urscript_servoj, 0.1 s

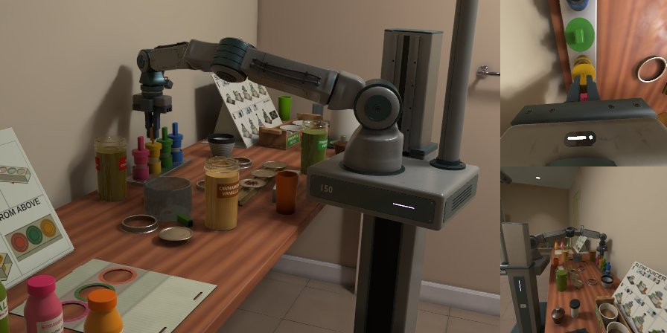R joints 65 74 -61 48 58 81 60, 126 -694 134, 0 0 -100, -25 97 0, 11. Torso joints 556. Base. Camera 1465 585 569, -79 -54 -28, -57 82 3
servoj([1.1309, 1.2908, -1.0597, 0.8292, 1.0158, 1.4087, 1.0502])
rq_move(229)
set_torso([0.556])
set_base([0.000, 0.000, 0.0000])

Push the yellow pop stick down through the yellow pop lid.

servoj([1.1301, 1.3061, -1.0484, 0.8380, 1.0195, 1.3842, 1.0458])
rq_move(255)
set_base([0.000, 0.000, -0.0003])
